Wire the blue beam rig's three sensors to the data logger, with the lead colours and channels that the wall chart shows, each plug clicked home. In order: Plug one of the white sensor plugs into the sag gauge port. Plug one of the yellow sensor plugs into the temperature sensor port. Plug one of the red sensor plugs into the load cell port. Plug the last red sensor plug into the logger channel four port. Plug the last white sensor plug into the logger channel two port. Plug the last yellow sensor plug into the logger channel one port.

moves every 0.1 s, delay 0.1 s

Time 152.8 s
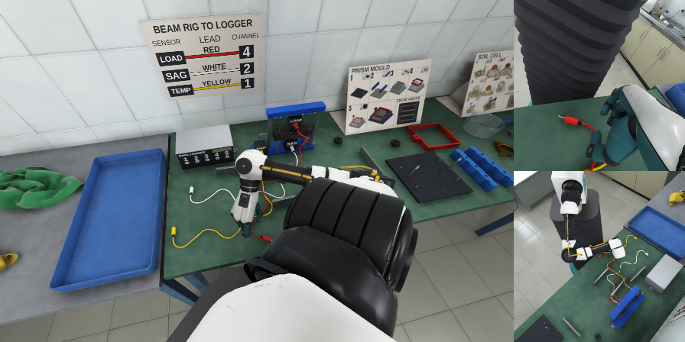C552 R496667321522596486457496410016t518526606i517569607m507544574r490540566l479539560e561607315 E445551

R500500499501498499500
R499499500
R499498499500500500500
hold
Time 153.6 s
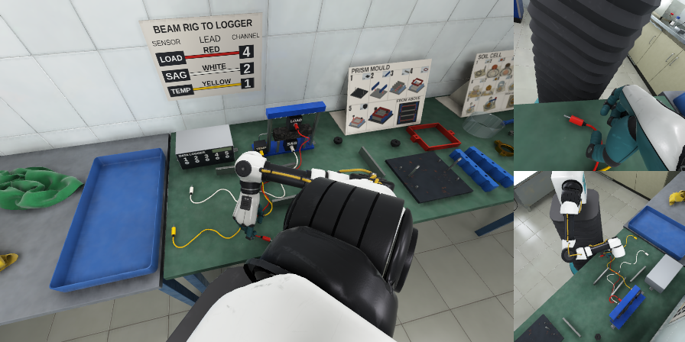C552 R497668320523597488462497407016t518526606i517569607m507544574r490540566l479539560e561608314 E445551

R513520488502494500500
R511521490502495501500
R506519495502497502500
R502514498501499502500
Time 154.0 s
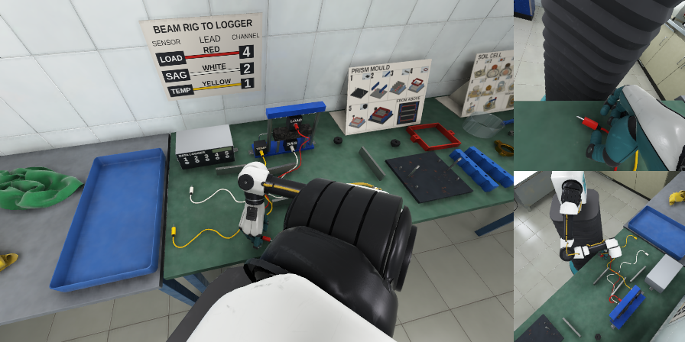C552 R502676316523597492469499405016t518526606i517569607m507544574r490540566l479539560e562613306 E445551

R500507499
hold
Rt499500501
hold
Rt499505501i500495501
Rt499511501i501489501
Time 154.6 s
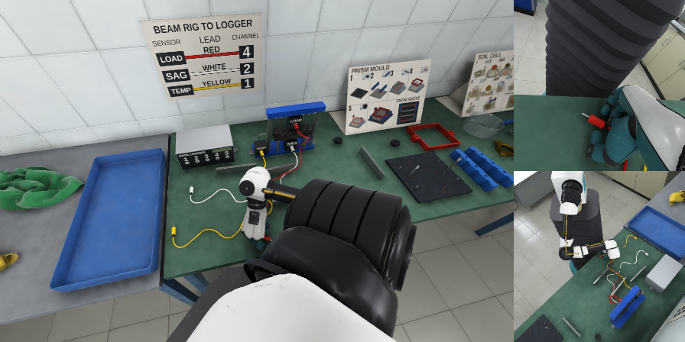C552 R503680316522597493470500405016t518526606i517569607m507544574r490540566l479539560e562615304 E445551

Rt500510501i501491501
Rt500509497i501493496m500500499r500500498l500500499
Rt502517491i503486490m500500497r500500497l500500497
Rt503522487i505481486l501500497
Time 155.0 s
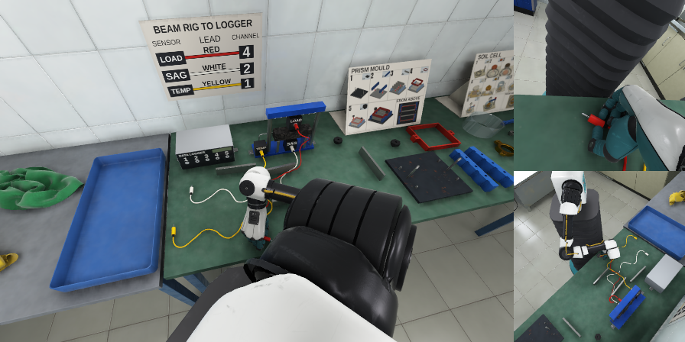C552 R503680316522597493470500405003t518534606i518560607m507544574r490540566l478539560e562615304 E445551

R499498500500501500500t503519489i504483489m500500497r500500497
R497489503499504500500t502519489i503481489m500500497r500500497l501501498
R494480506498507499500t502517490i504482490m500500497l501500498
R492476509497509498500t501513492i503485492m500500497r500500497l500500498
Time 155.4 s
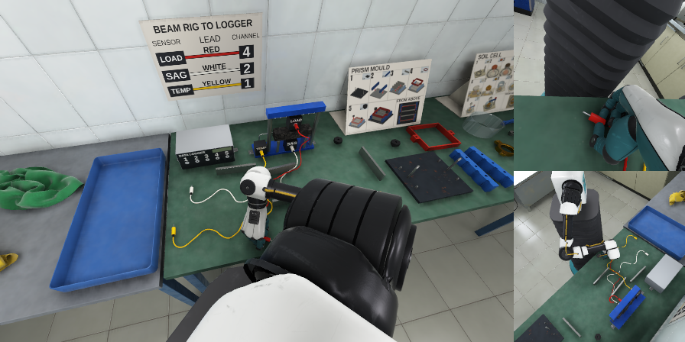C552 R503678316521597492468499405000t518538604i519559606m507544570r490540562l479540556e563613306 E445551

R490476511497512498500t501509495i502488494m500500497l500500498
R489480513497514499500t501508495i502490495m500500497r500501497l500500498
R488485515498515499500t501510494i502489494m500500497r500501497l500501498
R487490517498517498500t501510495m500500497l500501498
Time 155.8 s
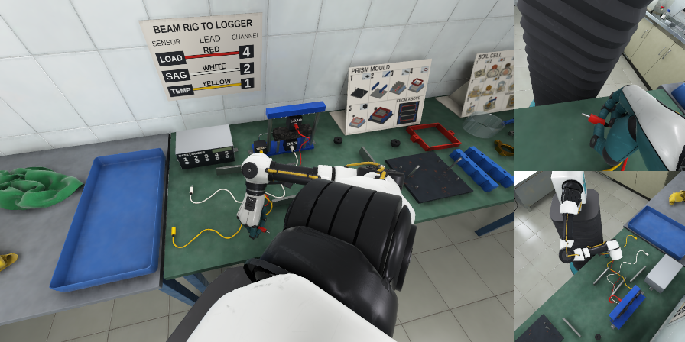C552 R499669321522596484452497412000t518537605i518559606m507544566r490540559l479540554e565602317 E445551

R486493517499518498500t501505497i501494497r499501498l500501498
R485494517499518499500m500501498
R485494517499518499500r499501499l500501499
R486495518499518498500t501508497i501492497r500502499
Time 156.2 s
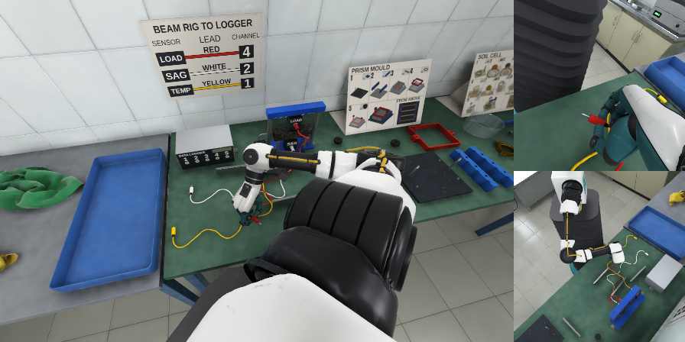C552 R493666328519595477430496428000t518536605i518559606m507544563r490541556l478541551e564596322 E445551

R486495518499519498500
R485494518499519499500
R486495517498518499500
R486495517498518499500t501507497i501493497
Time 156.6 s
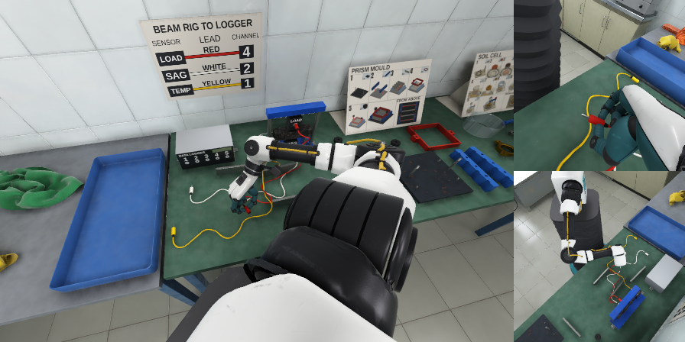C552 R487664336514594470413497451000t518536605i518558607m507545562r490543555l478542551e564594325 E445551

R486495517499518499500
R486494516499518499500t501506497i501494497m500500501
R486495516498519500500
R487495516498519500500
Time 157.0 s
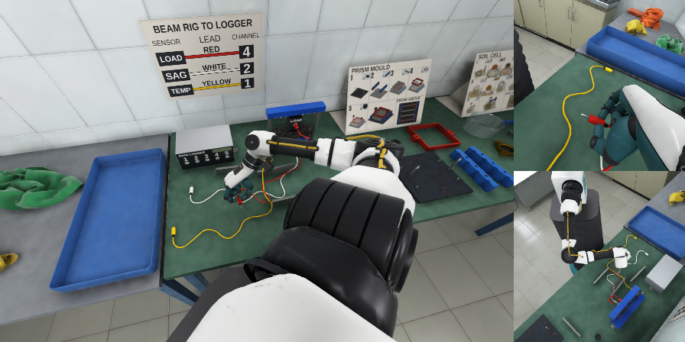C552 R481662343506593464403498476000t518536606i518559608m507545562r490543555l478542551e563592327 E445551

R488495515499519499500
R488496514499518499500
R488496514498518500500t501505498
R489496514498519501500
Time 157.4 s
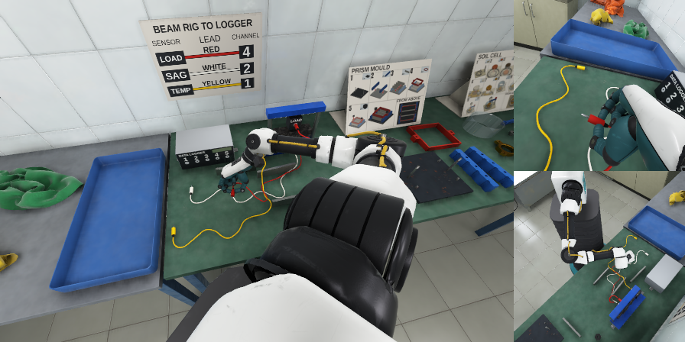C552 R475660350497592461400498505000t518536606i518559608m507545563r490543555l478542551e563591327 E445551

R490496513499519500500t501506497
R490496512499518500500i501495497
R490496511499518501500
R491497511499519501500
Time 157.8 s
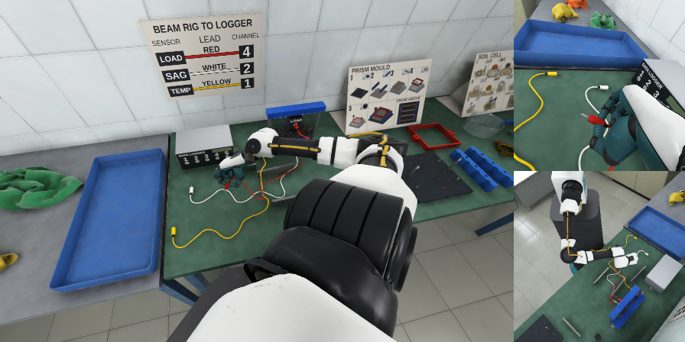C552 R471659357485591461405498532001t518536606i518558607m507545563r490543555l478542551e564590327 E445551

R492497510498518500500t501508496i502493496
R492497509498518500500t501507497
R493498508499519501500t501506497i501494497
R495499506499519501500t501507497i501493497
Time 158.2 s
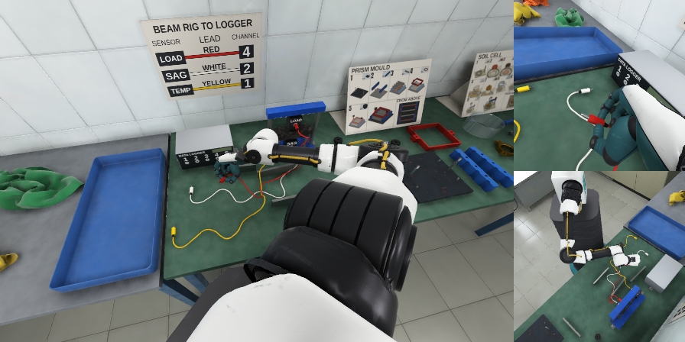C552 R467658362474590464418499557000t518536605i519559607m507545563r490543555l478542551e565594324 E445551

R496499505499518501500t501509496i501491496
R496499505499519501500t501511494i501489494
R496500505499519501500t501509495i501491495
R496500505499519501500t501507497i501494497m500500499
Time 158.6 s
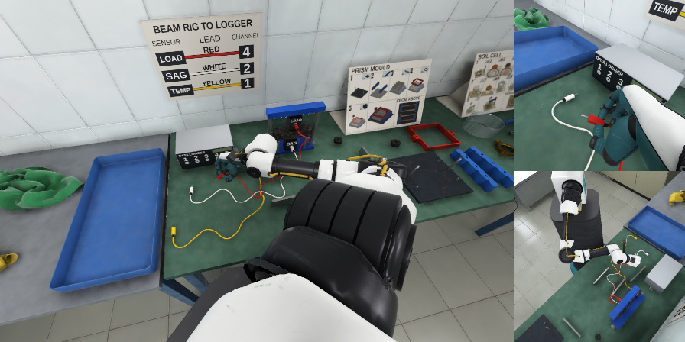C552 R465658365463589472438499578000t518536606i518558607m507545563r490543555l478542551e565601317 E445551

R497500504500519501500t501508496i501493496
R497500504500519501500t501506497i501494497
R496500503499518501500t501508496i501493496
R496500503499518501500t501506497i501494497
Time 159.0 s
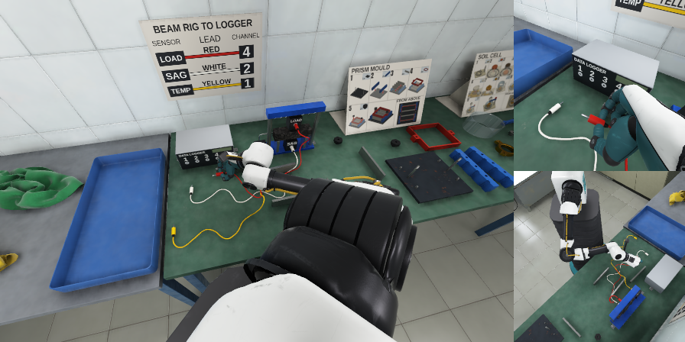C552 R464658368455588483463499593000t518536606i518558607m507545562r490543555l478542551e562611309 E445551

R497500503500519501500t501505498i501495498
R497501503500519501500
R497501503500518501500t501507497i501493497m500500501
R497501503501518501500t501509496i501492496
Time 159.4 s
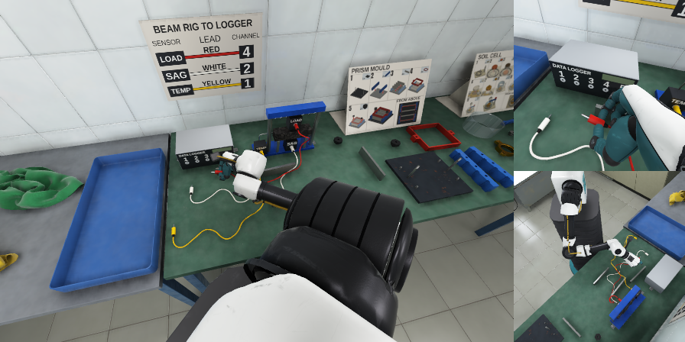C552 R462659370450587495490500600001t518536606i518559608m507545562r490543555l478542551e555621300 E445551

R497501503501519502500t501505497i501495497
R497501502500519502500t501506497i501494497
R497501502500519501500t501505498i501495498
R498501502500518501500
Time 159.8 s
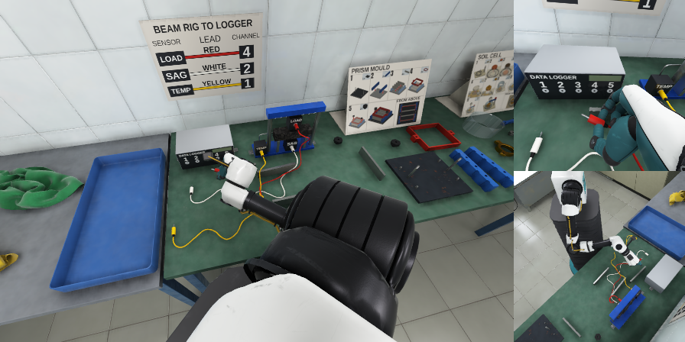C552 R462660372448585510519500598001t518536606i518558608m507545563r490543555l478542551e544629292 E445551

R498501502501518501500t501506497i501494497
R497501502501518501500t501505497i501495497
R497501502501519501500
R497501502501519501500t501505498
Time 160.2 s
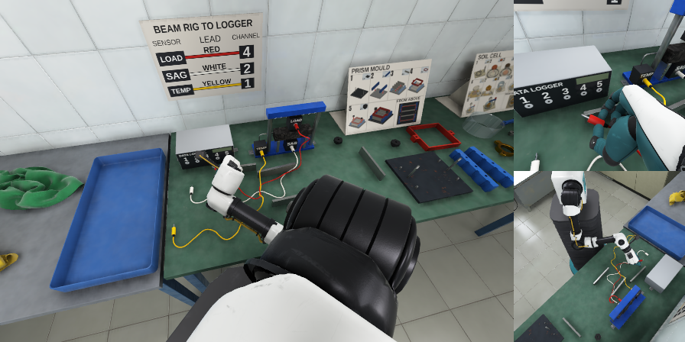C552 R461661374452584524545500589001t518536606i518558608m507545563r490543555l478542551e532634286 E445551

R497501502501518501500
R498501502501518501500
R498501502501519501500t501506497
R497501502501519501500
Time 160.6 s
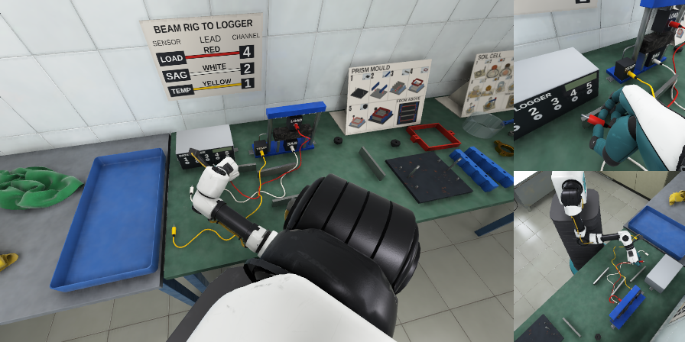C552 R461661376459583538568500573001t518536606i518558607m507545563r490543555l478542551e520636283 E445551

R497501502501518501500
R498501502501518501500
R498501502502517501500
R498500500501511500500
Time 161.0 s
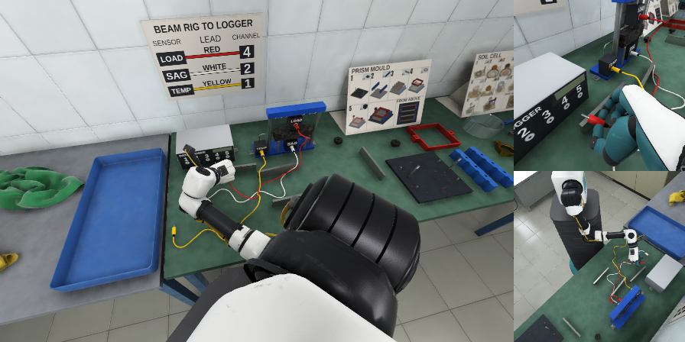C552 R461662378470581550586500551001t518536606i518558607m507545563r490543555l478542551e509635284 E445551

hold
hold
R501499499
hold
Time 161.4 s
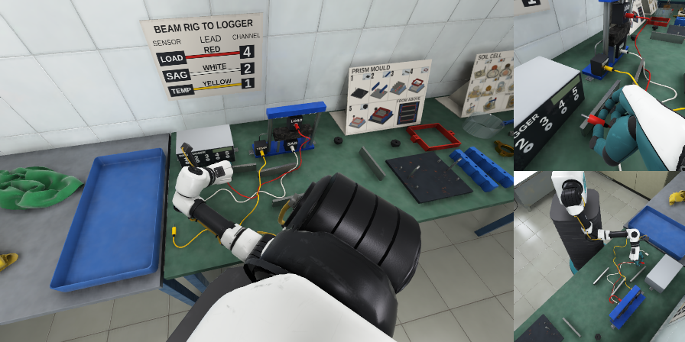C552 R460663378475581553591500542001t518536606i518558607m507545563r490543555l478542551e505634285 E445551

hold
R499499499
hold
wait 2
R498500501501508500500
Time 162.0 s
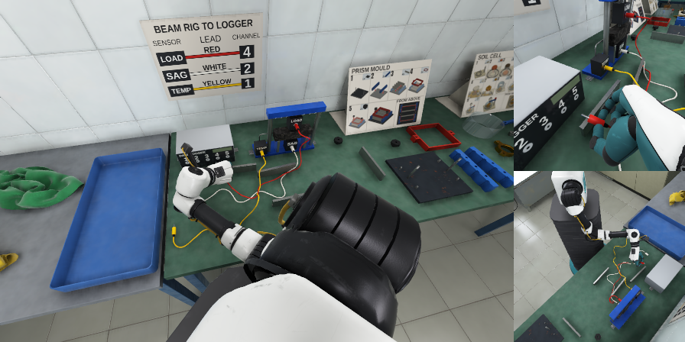C552 R460663378475581553591500543001t518536606i518558607m507545563r490543555l478542551e505634285 E445551

R498500502501515501500
R497500502501515501500
R498500501501512500500
R499499500501507500500
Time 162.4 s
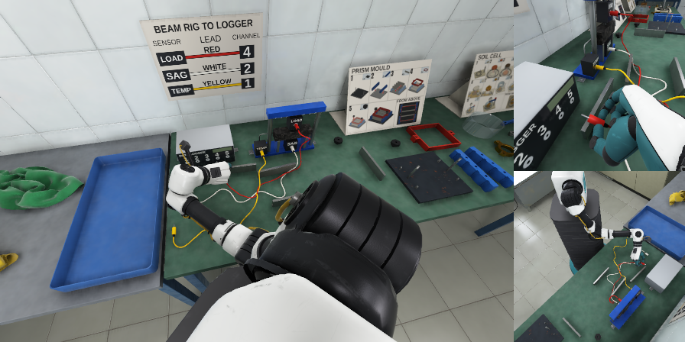C552 R460664379485580558597500525001t518536606i518558607m507545563r490543555l478542551e499632288 E445551

hold
hold
hold
hold
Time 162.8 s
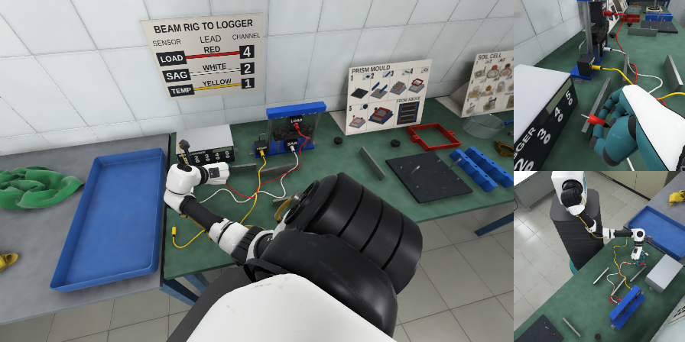C552 R460664379487580559598500521001t518536606i518558607m507545563r490543555l478542551e496631289 E445551

R499499503495500499500
R498499508490500497500
R497500511486500497500i501494497
R496500513484501496500t501506498
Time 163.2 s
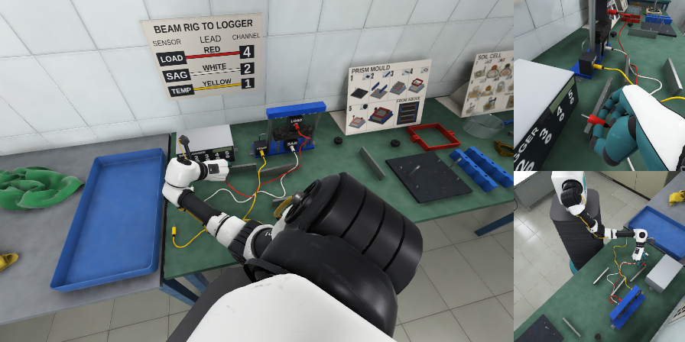C552 R459665382489586551598500521001t518536606i518558607m507545563r490543555l478542551e495630293 E445551

R497499513484501496500
R497500513483500497500
R497501512484500497500i501495497
R497502511486500497500t501506497i501494497
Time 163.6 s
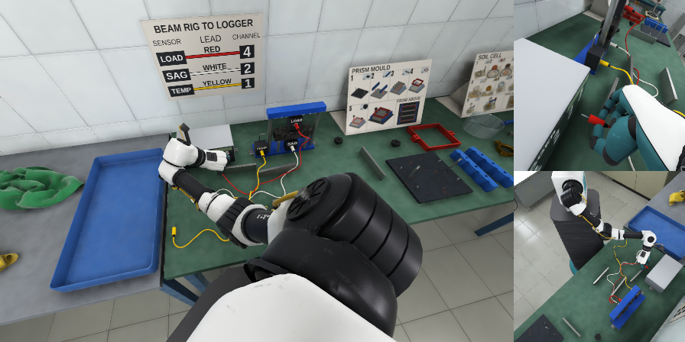C552 R458666387494596528598500521001t518536606i518558607m507545563r490543555l478542551e488622304 E445551

R498506507490500498500t501508496i501493496
R499509503495500499500t501506497i501494497
R500507500i501495497
R501501499500500500500
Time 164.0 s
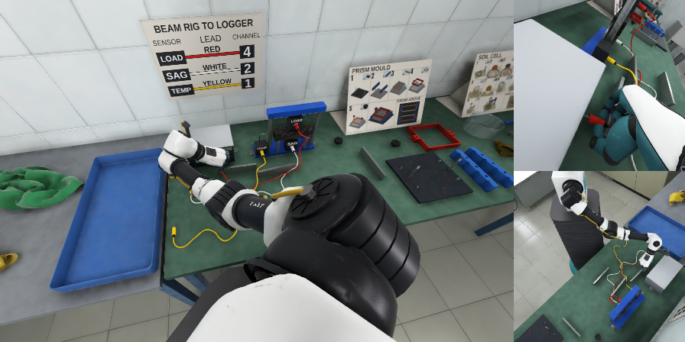C552 R458670389497599515598500520001t518536606i518558607m507545563r490543555l478542551e481615311 E445551

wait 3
Ri501494497
R499498499
R499498500501501500500
R499498501
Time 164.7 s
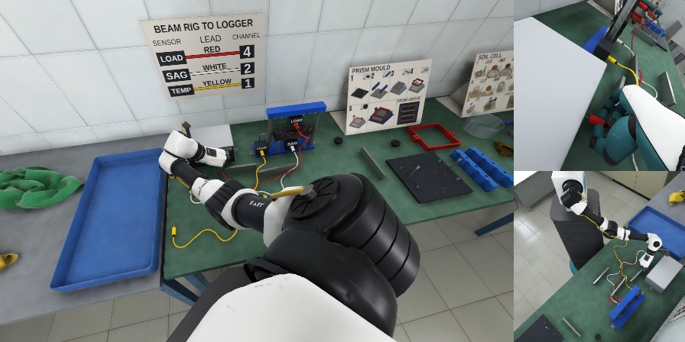C552 R458670390497599515598500520001t518536606i518559607m507545563r490543555l478542551e481614312 E445551

R500498501502501501500
R500499501503501501500
R500499501503500500500
R499499502503500500500t502508496i502492496
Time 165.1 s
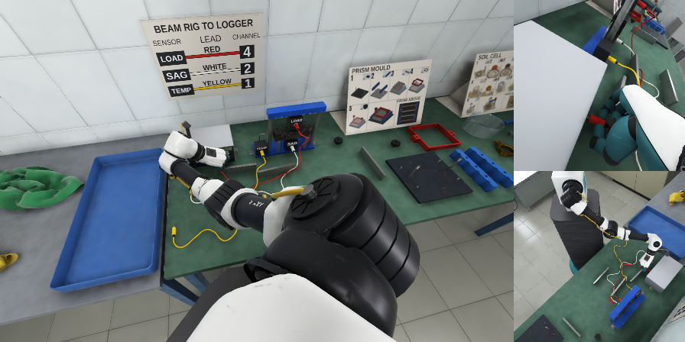C552 R457670391497598518598500519001t518536606i518559607m507545563r490543555l478542551e481614312 E445551

R499499503503500501500t502509495i502491495
R499499503t502511494i502489494
Rt501509496i501491495
Rt502510495i502489494
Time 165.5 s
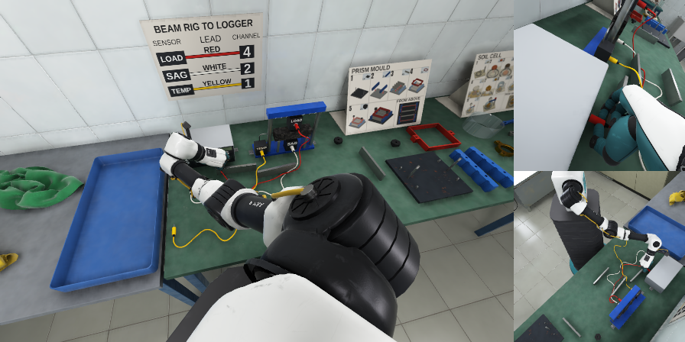C552 R457671392496598521598500519000t518537605i518558607m507545563r490543555l478542551e481614312 E445551

Rt502512494i502488493
Rt503513493i503487492
R500498501501500500500t503520487i504481487
R499498502501501500500t504522486i505479486
R498498503i505479485
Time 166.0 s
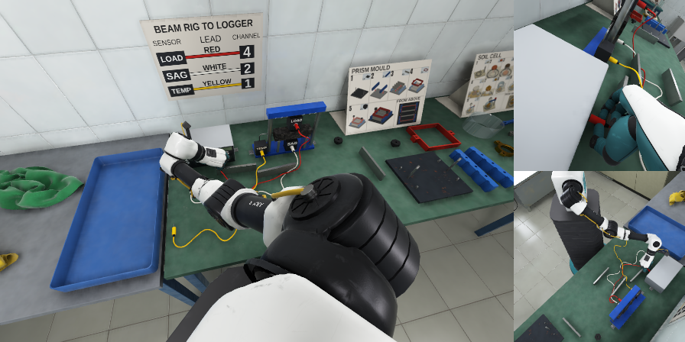C552 R457671392496598522598500519000t518537605i518558607m507545563r490543555l478542551e481614312 E445551

R498498504501501501500i505478485
R498498504t504522485
R498498504501501500500
R498498505502502500500
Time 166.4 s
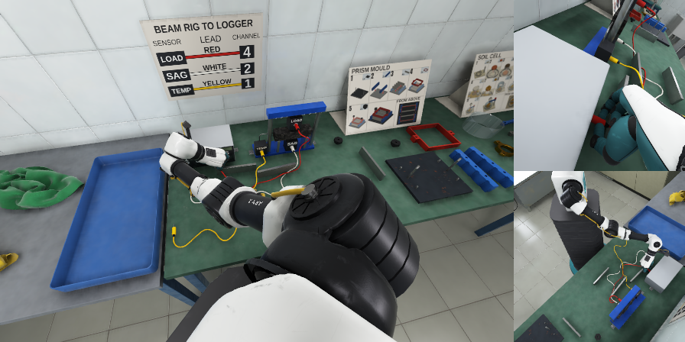C552 R457671393496597523599500517000t518538605i518558607m507545563r490543555l478542551e479613313 E445551

R497498506
R497498507501501500500
R496498508501501501500
hold
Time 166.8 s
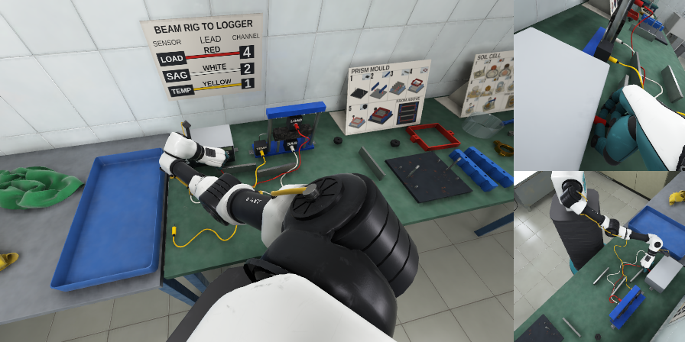C552 R456671394497597524599499514000t517538605i518559607m507545563r490543555l478542551e477611315 E445551

hold
R497498506501500500500
hold
hold
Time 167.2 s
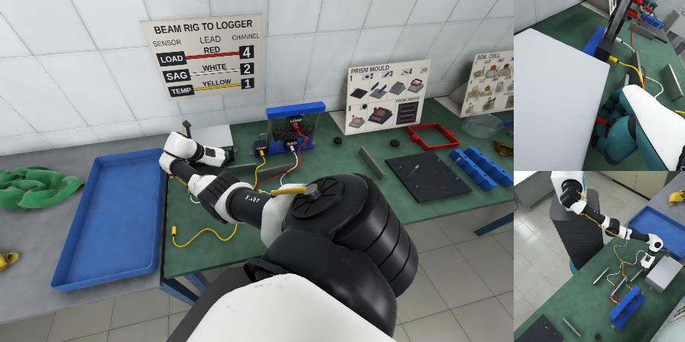C552 R456671395497597525599500513000t516538605i518559607m507545563r490543555l478542551e477610315 E445551

R497497504
hold
R498497502
R498498500500498500500
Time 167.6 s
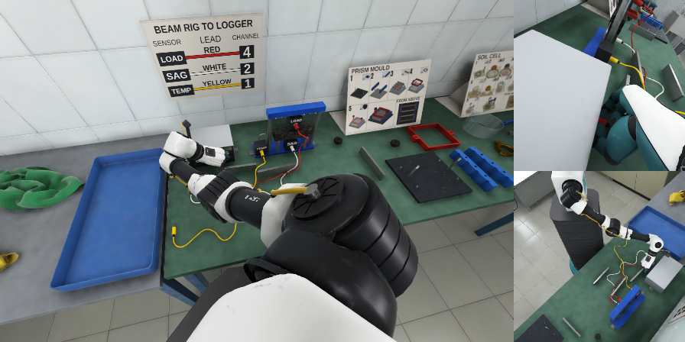C552 R456671395497597525599500513000t517538605i518559607m507545563r490543555l478542551e477610315 E445551

R499498498
R500498495500498500500
R500498494t503522485
R500498494
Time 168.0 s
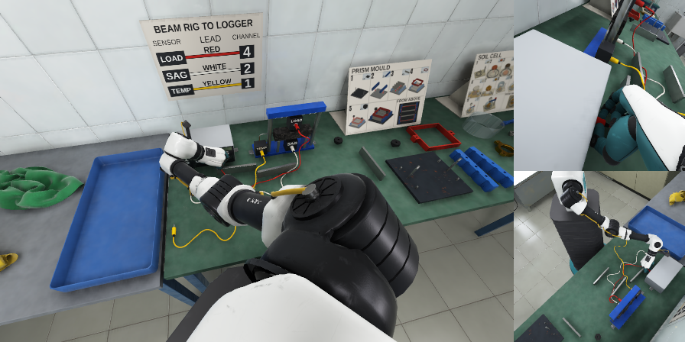C552 R456671394496597526599500516000t518538605i518558607m507545563r490543555l478542551e479612313 E445551

hold
hold
R500498497t502514491i503486491
R499498499t500503499i500497499
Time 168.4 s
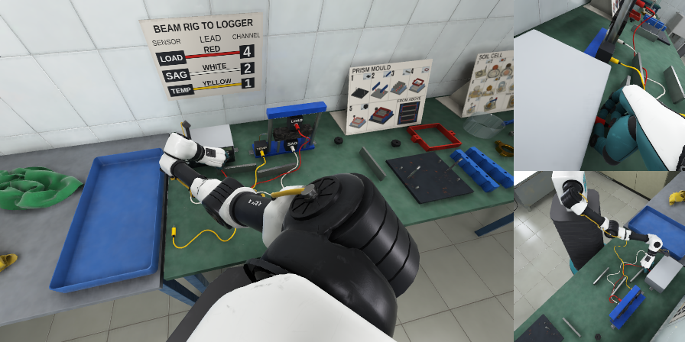C552 R457671393496597525599500516000t518538605i518558607m507545563r490543555l478542551e480613312 E445551

R499498500t500498500i500501500
Rt500496501i500503500
R500499499t500492500i499507499m500500502r500499501l500499501
Rt500488500i499509499m500499506r500499502
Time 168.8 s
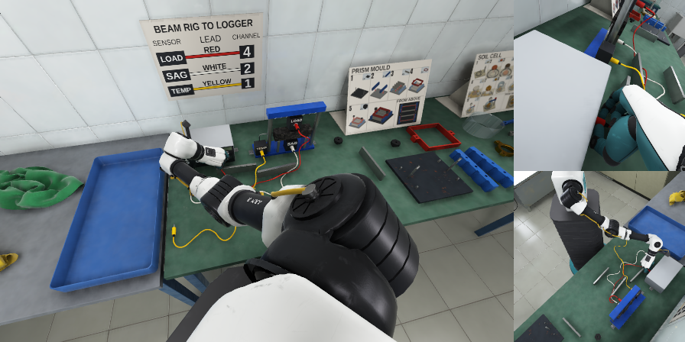C552 R456671394496597525599500516002t518536606i518561608m507545563r490543555l478542551e479612313 E445551

Rt500491500i499509499r500499505l501498505
Ri500503500m500500506r500499504l501499503
Rt500499501m500500506r500499507l501499506
Ri500498501
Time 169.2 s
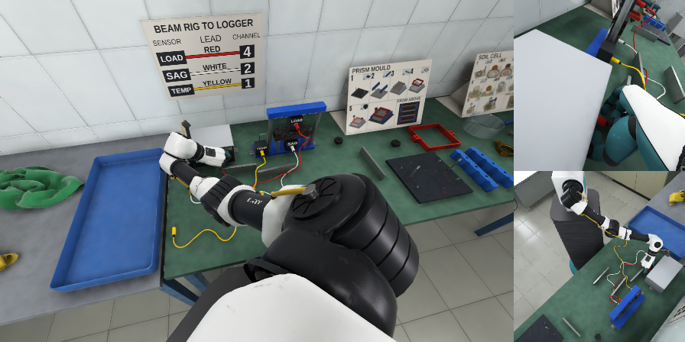C552 R456671394496597525599500516017t518525606i517571607m507544569r490541560l479540555e479612313 E445551

R501498498r500499505l500499504
R501497498r500500502
hold
hold
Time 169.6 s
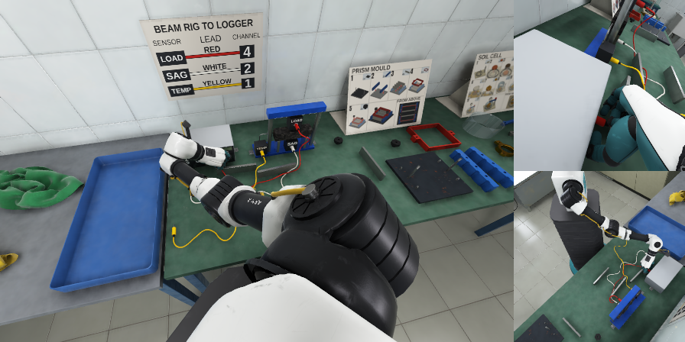C552 R456671394496597525599500516016t518525607i517569608m507544574r490540566l479539559e479612313 E445551

hold
R502489497500498500500
R503480495501497500500
R507476492502496500500
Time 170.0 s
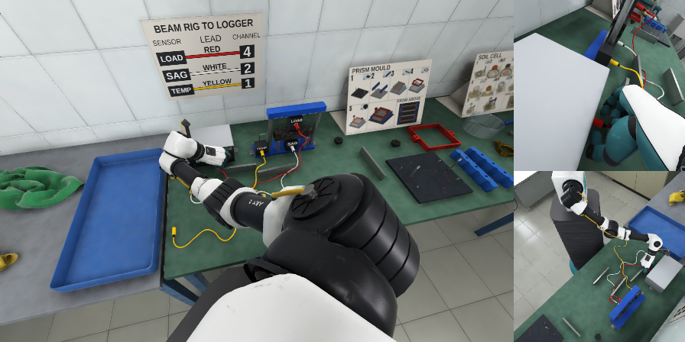C552 R457668393496597525598500518016t518525607i517569608m507544574r490540566l478539559e480613312 E445551

R512476488504494500500
R520482483507492501500
R528488479510491501500
R532491477512490501500
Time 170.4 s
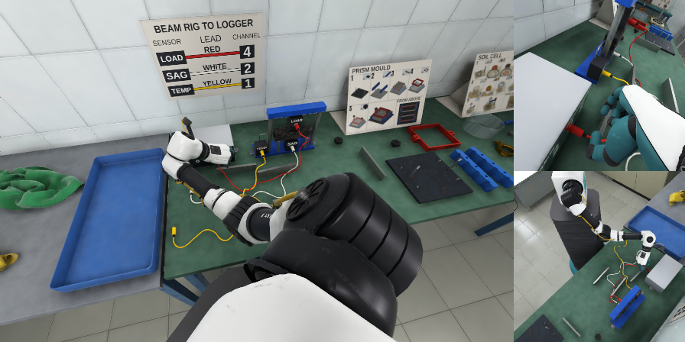C552 R463660388492594532596499528016t518525607i517569608m507544574r490540566l478539559e491623306 E445551

R533491476513490502500
R528492479511491502500
R521494484509493502500
R512497490505496501500
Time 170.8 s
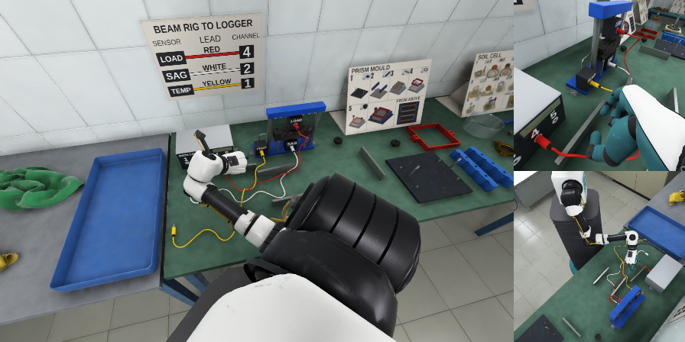C552 R476656380483587546591496541016t518525607i517569608m507544574r490540566l478539559e513633293 E445551

hold
hold
R499499500500500500500
R499498499
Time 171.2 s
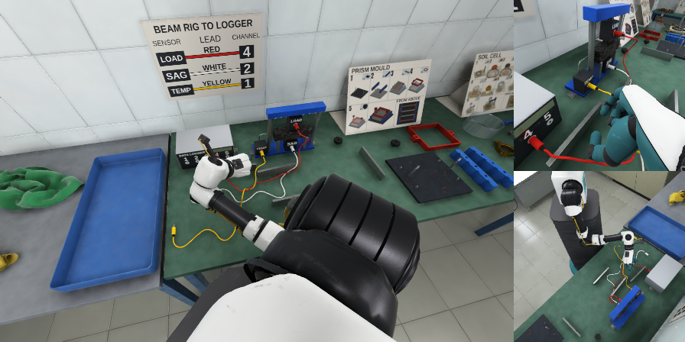C552 R478656378482586548590495543016t518525607i517569608m507544574r490540566l478539559e519634289 E445551

B501501499
B504506497
B508514493
B514522489
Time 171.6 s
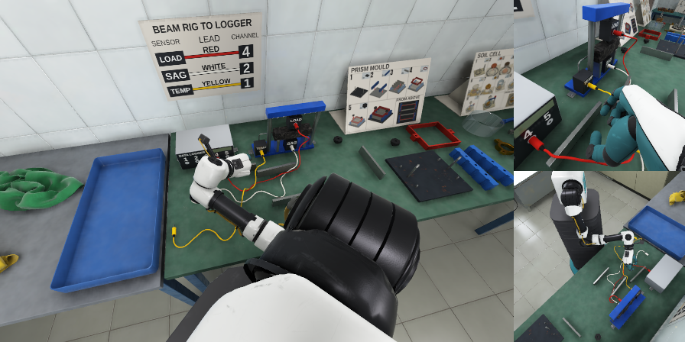C552 R477656378481586548590495543016t518525607i517569608m507544574r490540566l478539559e518634289 E445551

B519530485
R496499499 B523536481
B527542478
B531547476
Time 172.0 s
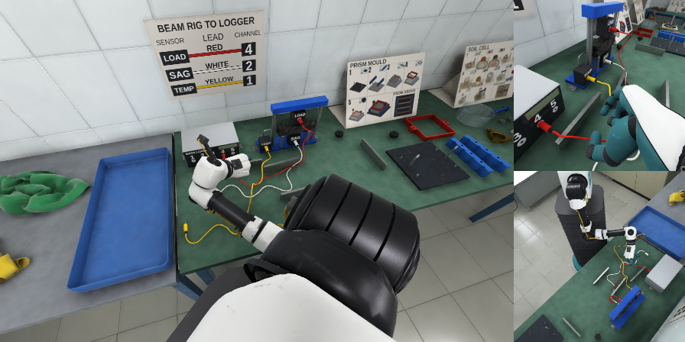C552 R477656378482586548590495543016t518525607i517569608m507544574r490540566l478539559e520634290 E445551

B534552474
B536555472
B536556471
B537557470
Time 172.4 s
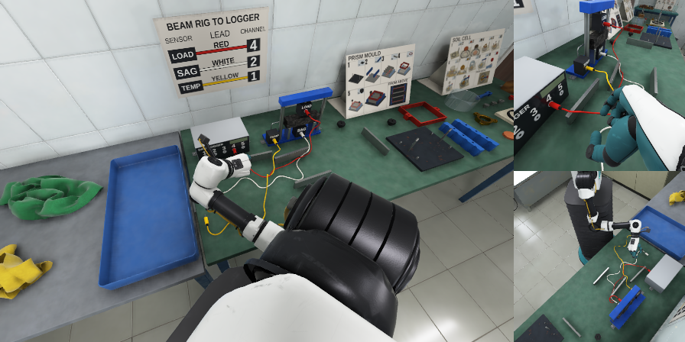C552 R477656378482586548590495543016t518525607i517569608m507544574r490540566l478539559e521634291 E445551

B537555471
B535553472
B533551473
B531548475
